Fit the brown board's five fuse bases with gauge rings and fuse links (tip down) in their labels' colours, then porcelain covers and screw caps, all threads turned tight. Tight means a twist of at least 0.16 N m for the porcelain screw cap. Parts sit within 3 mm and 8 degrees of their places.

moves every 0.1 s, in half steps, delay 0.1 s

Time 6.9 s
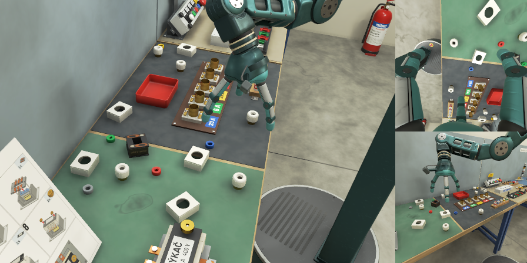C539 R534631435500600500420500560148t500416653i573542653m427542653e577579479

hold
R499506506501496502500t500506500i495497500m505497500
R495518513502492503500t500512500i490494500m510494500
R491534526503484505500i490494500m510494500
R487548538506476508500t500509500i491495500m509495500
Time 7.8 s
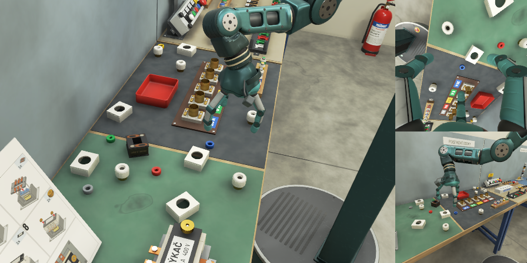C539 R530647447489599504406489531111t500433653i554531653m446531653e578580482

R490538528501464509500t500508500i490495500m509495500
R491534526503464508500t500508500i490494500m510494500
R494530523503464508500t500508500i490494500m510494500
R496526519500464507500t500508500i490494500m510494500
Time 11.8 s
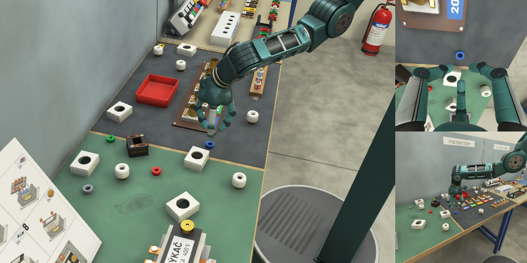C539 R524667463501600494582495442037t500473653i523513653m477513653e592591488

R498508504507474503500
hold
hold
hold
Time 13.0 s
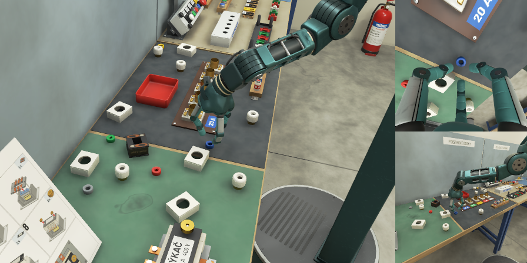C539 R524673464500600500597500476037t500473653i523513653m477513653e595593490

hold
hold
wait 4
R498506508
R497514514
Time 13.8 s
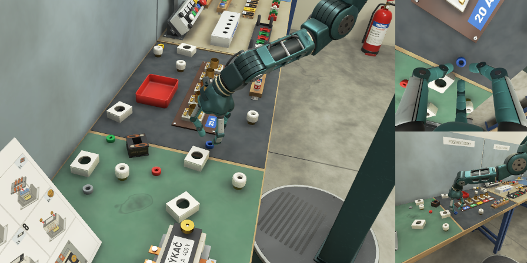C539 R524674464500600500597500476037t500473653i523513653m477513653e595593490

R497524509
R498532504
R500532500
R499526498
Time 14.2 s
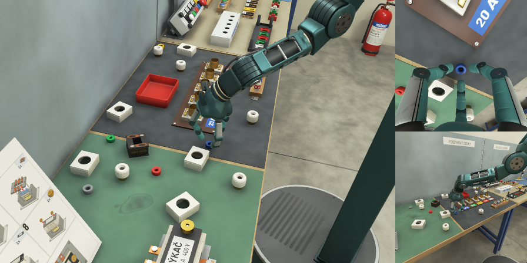C539 R524680466500600500597499476037t500473653i523513653m477513653e592591489

R500516500
R500508500
hold
R500502500
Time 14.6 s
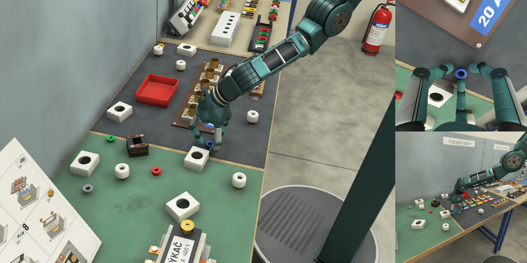C539 R523682466500600500597500476037t500473653i523513653m477513653e590590488

hold
R500500500
Rt500503500i497498500m503498500
Rt500509500i495497500m505497500
Rt500505500
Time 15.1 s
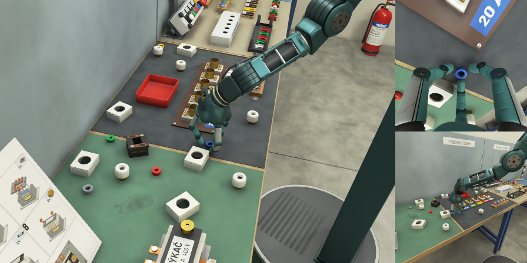C539 R523682466500600500597500476032t500476653i521512653m479512653e590590488

Rt500505500i495497500m505497500
Rt500504500i495497500m505497500
Rt500503499i497498499m503498499
Rt500506497i493496496m507496496
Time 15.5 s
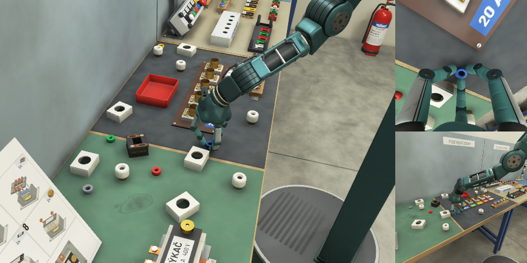C539 R523682466500600500597500476023t500481653i517510653m483510653e590590488

Rt500509496i489494494m511494494
R500498500
R500486500
R497474507
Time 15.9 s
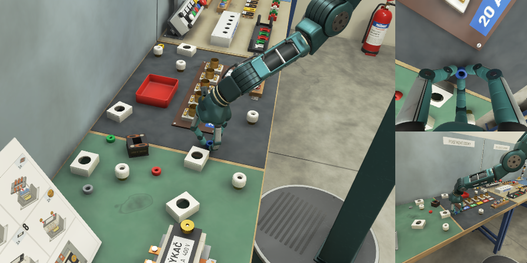C539 R523681466500600500597500476020t500482652i516509652m484509652e591591489

R489458530
R480448552
R473448570
R470452579
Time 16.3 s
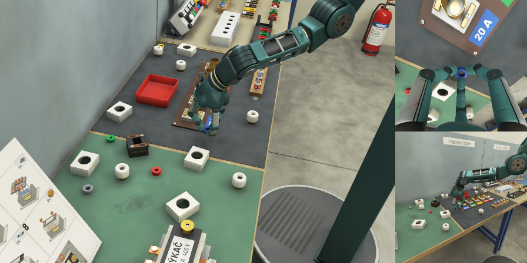C539 R520671476500600499597500476020t500482652i516509652m484509652e595594495

R468458580503500501500
R468466578
R472480565
R479496551
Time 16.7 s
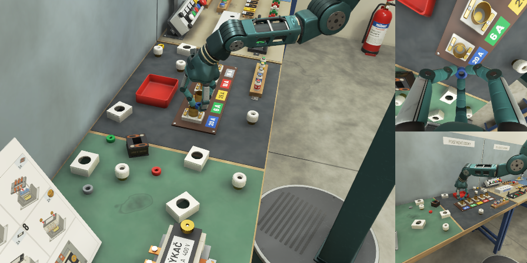C539 R513664492500600500597500476020t500482652i516509652m484509652e594594501

R490510528
R497514509
R500510500
hold
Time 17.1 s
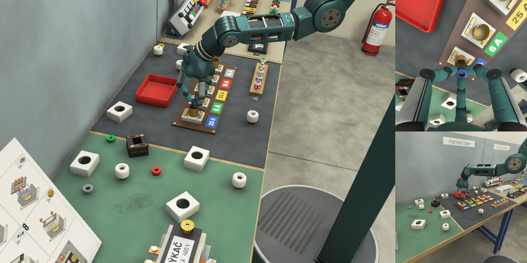C539 R512666496500600500597500476020t500482652i516509652m484509652e592594502

hold
hold
R498506504
R496512508
R496516508498500501500
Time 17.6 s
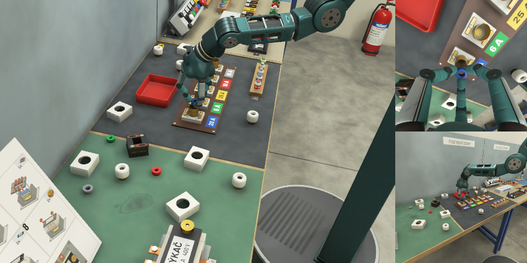C539 R511667496500600500597500476020t500482652i516509652m484509652e591593502

R498518504
R501514502
R500508500
hold
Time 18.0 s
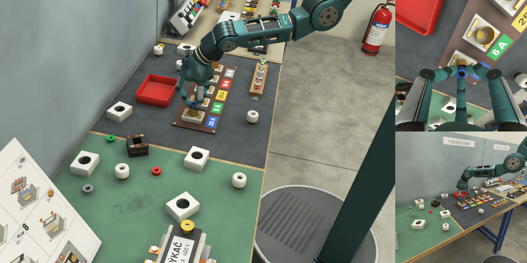C539 R511670497499600500597500476020t500482652i516509652m484509652e590593503

hold
R500502500499498498500t500506497i493496497m508496496
Rt500502499i498499499m503499499
R500502500500500500500t500499500i501500500m499500500
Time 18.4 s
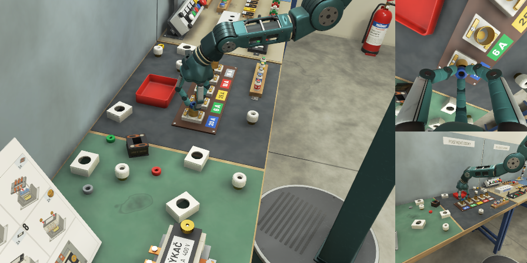C539 R511670497500600500597500477020t500482652i516509652m484510652e590593503

Rt500499500i501501500m499501500
R501500502500502500500t500498500i502501500m498501500
R500496500t500498500i502501500m498501500
R502486496t500494500i505503500m495503500
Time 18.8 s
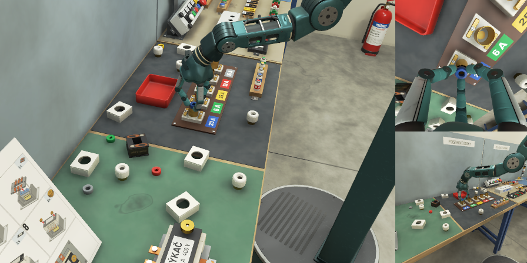C539 R511670497500600500597500476025t500480652i518510652m482511652e590593503

R508478490t500494500
R525476469500502500500
R542480444500506500500
R553490432500506500500
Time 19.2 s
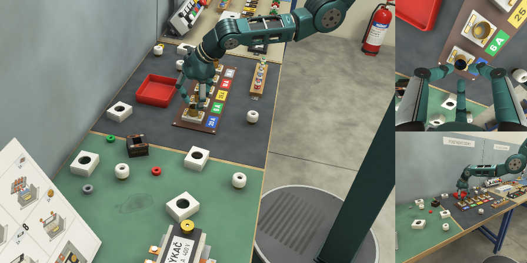C539 R514666492500600500597500475036t500474653i522513652m477513652e596595501

R553500429502506499500
R544514441501506497500
R531524457499504498500
R517524479
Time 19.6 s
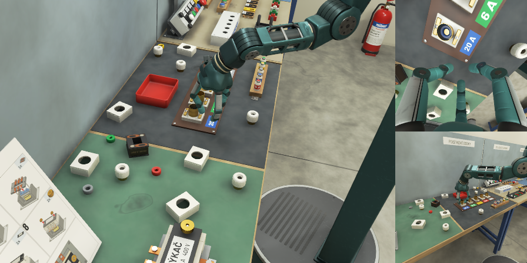C539 R525667478500600500595500470036t500473652i523513652m477513652e602597497

R505520494
R500512500
hold
hold
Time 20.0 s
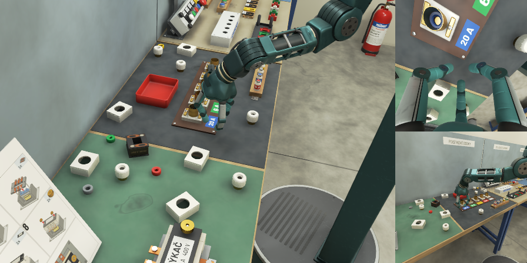C539 R526671477500600500595500470036t500473652i523513652m477513652e602597497

hold
B499500503
B496500513
B492500527
R502498496 B488500542
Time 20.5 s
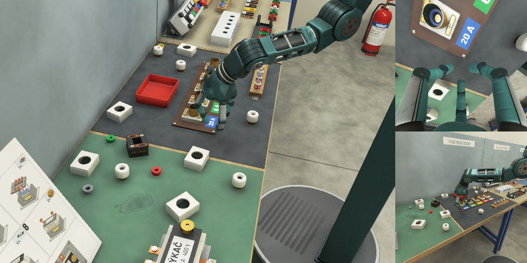C539 R527671473501600500596499472036t500473652i523513652m477513652e603597494

B484499553
B481499562
B479499568
R502500499 B478499572
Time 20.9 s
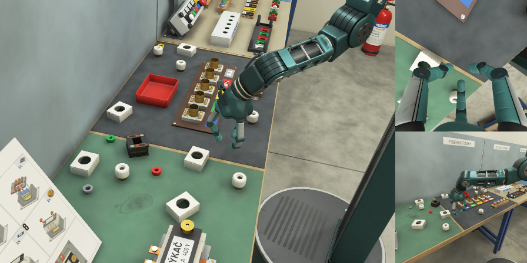C539 R539671450501600500599499489036t500473652i523513652m477513652e611597483

B478498574
B479498572
B480499566
B482499558
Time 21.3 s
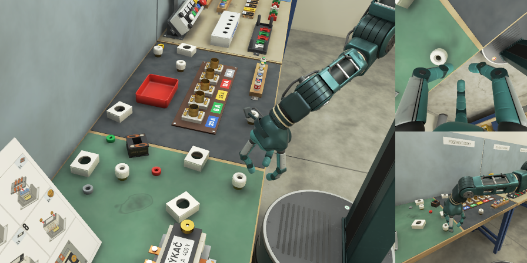C539 R561671423500600500599500511036t500473652i523513652m477513652e622597471

R499500503 B485499550
B489499538
B493499524
R497500502 B497500510
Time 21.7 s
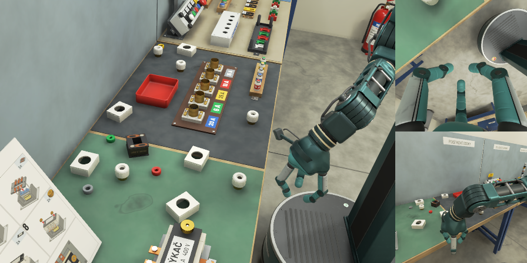C539 R577671409500600500597500525036t500473652i523513652m477513652e630597466

R495500503 B505500500
B515499495
R496502501 B527499492
B537499492
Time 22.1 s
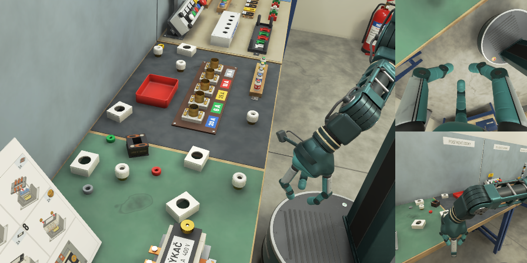C539 R573670410500600500597500524036t500473652i523513652m477513652e624597467

B547499490
B554499487
B560499485
B563499484
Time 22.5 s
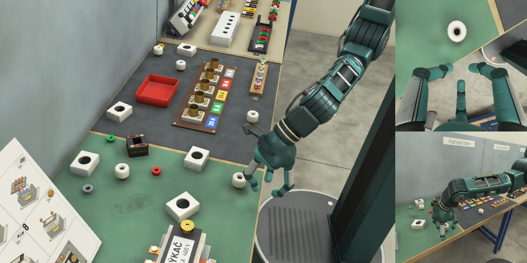C539 R548671416500600500598500521036t500473652i523513652m477513652e600597471

B565499483
B565499483
B562499484
B557499485
